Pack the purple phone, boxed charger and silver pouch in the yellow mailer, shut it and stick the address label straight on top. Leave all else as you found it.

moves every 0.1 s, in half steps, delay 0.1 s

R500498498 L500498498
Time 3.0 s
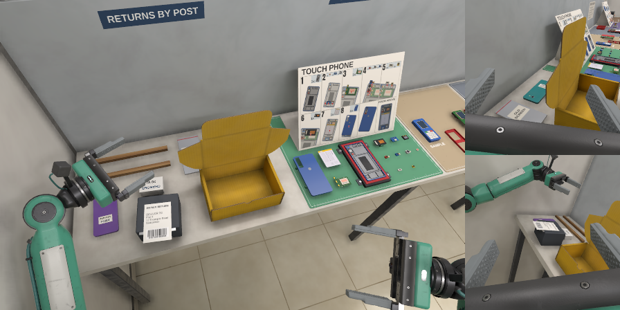C554 R564636287402507520515456589110e641688206 L449640349570507571569519431110e436681232

R500492498 L500492498
R500480498e500482504 L500478498e500480502
R500464498e498464502 L500462498e500462502
R500454496e498456502 L500452496e500454502
R500454496e500456504 L500454496e500456502
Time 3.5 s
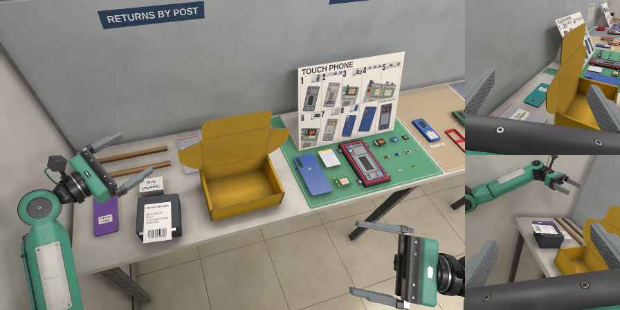C554 R564629287402507520515457589110e642681206 L449633349570507571569519431110e435675232

R500460498e500460502 L498460498e500458502
R500474498e496470498 L500474498e502468500
hold
hold
hold
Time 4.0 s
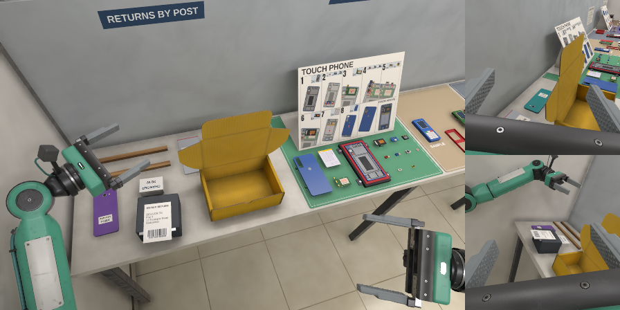C554 R564623287402507520515457589110e641675206 L449628349570507571569519431110e436668232

hold
hold
B501499500
B505494502
B512486504
B519478505
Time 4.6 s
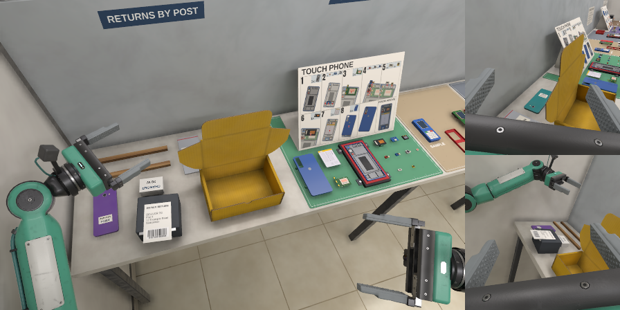C554 R565622289402508520514456589110e643675209 L450627350569507572570519431110e438668234

B525470507
B531464509
B536459510
B539455511
B541452512
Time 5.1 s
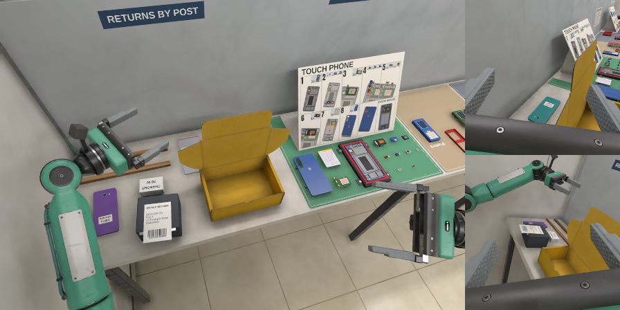C554 R577623309402508517512457589110e659675235 L460628367567507574572519433110e453668252

B542451512
B543450513
L500498498 B541452512
B540454511
B536459510
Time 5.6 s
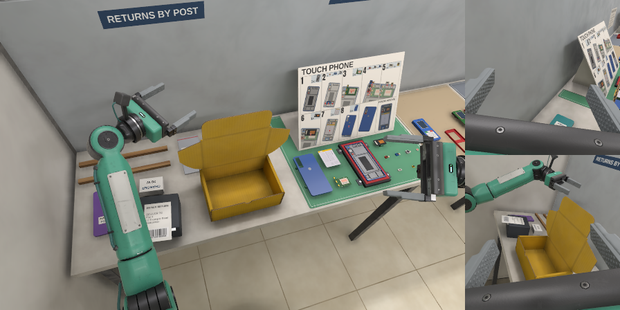C554 R595623342401507512507457590110e678675268 L475628394563508577575519437110e471668276

B532464510
R495496494 B526469508
B521475506
B514484504
B507492502
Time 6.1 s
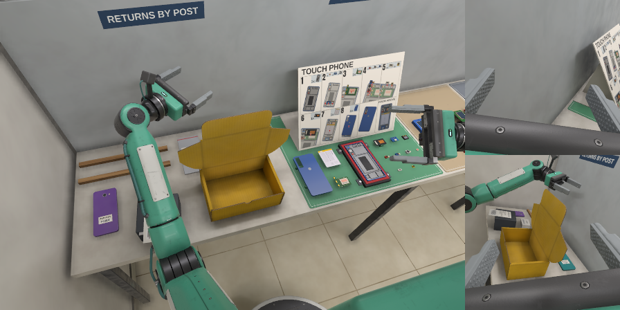C554 R603623359401507509505457590110e689675288 L482628408561508579577519439110e481669290

hold
hold
hold
hold
hold
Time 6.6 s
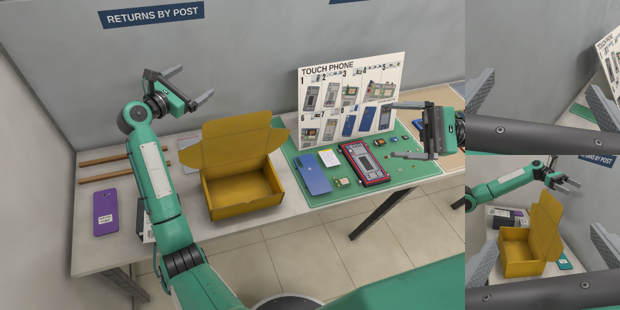C554 R603623359401507509505456590110e689675288 L481627408561507579577519439110e482668290

hold
hold
L496498496500498502494
L483504506504486514500
L469510514507472527500
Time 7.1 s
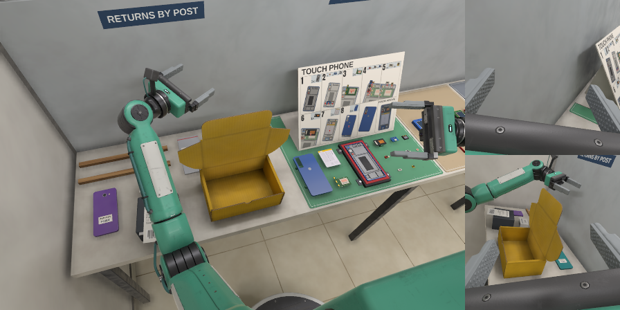C554 R603623360401507509505457590110e689675289 L481628409559508580578521441104e481669290

L459512513510464537500
L455512509513462541500
L450508506513464541500
L450504504513464541500
L450498500513464543500
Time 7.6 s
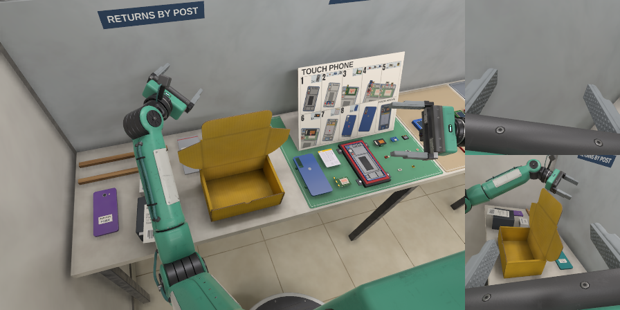C554 R603623360401507509505457590110e689675289 L469631412525514596579555472104e482672284

L449496494513466545500
L451494489513466545500
L452492487511466543500
L452490483511468545500
L451488479509468545500
